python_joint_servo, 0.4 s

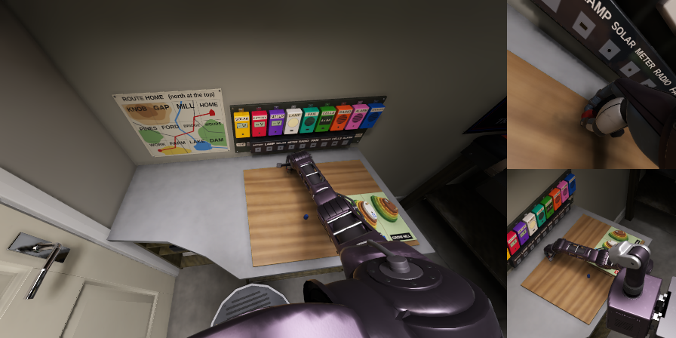R joints 33 27 -16 54 18 -49 22, 595 -351 25, 0 0 -100, 94 -35 0, 9, tips 13 30 104, 17 52 105, 3 51 105, -10 46 102, -23 48 92. Torso joints 783. Base. Head -17 50. Camera 125 -25 680, 61 -19 -77, -29 -96 0
arm.servo_j([0.571, 0.469, -0.271, 0.947, 0.313, -0.861, 0.378])
arm.gripper.move(0.009)
arm.move_thumb(0.013, 0.030, 0.104)
arm.move_index(0.017, 0.052, 0.105)
arm.move_middle(0.003, 0.051, 0.105)
arm.move_ring(-0.010, 0.046, 0.102)
arm.move_little(-0.023, 0.048, 0.092)
torso.move(0.783)
base.move(0.000, 0.000, 0.000)
head.move(-0.297, 0.871)

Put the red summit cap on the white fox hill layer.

arm.servo_j([0.469, 0.561, -0.225, 1.209, 0.356, -1.015, 0.408])
arm.gripper.move(0.000)
arm.move_thumb(0.014, 0.043, 0.100)
arm.move_index(0.017, 0.044, 0.102)
arm.move_middle(0.003, 0.046, 0.103)
